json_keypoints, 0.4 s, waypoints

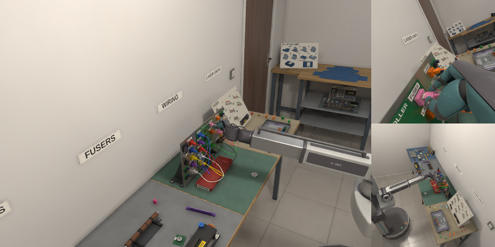R 902 -182 1119, 87 -29 -39, -29 -96 5, 0, tips 15 38 120, 17 63 123, 7 33 70, -8 29 64, -17 31 57. Base. Camera 459 1287 1964, 35 -81 -47, -93 -37 -6
{"arm": {"points": [796.7, -147.3, 1166.3, 904.4, -172.2, 1118.6, 898.7, -191.3, 1119.7], "thumb": [14.8, 38.1, 120.2], "index": [17.4, 63.1, 122.5], "middle": [7.0, 32.5, 69.6], "ring": [-7.6, 28.8, 64.0], "little": [-17.3, 30.6, 56.7]}, "base": [0.0, 0.0, 0.000]}

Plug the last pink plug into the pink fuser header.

{"arm": {"points": [803.2, -151.1, 1176.0, 908.1, -172.7, 1120.9, 902.1, -191.8, 1120.7], "thumb": [17.4, 54.4, 113.3], "index": [19.6, 40.7, 115.3], "middle": [6.9, 33.0, 69.7], "ring": [-8.6, 29.5, 63.3], "little": [-16.2, 30.9, 57.7]}}
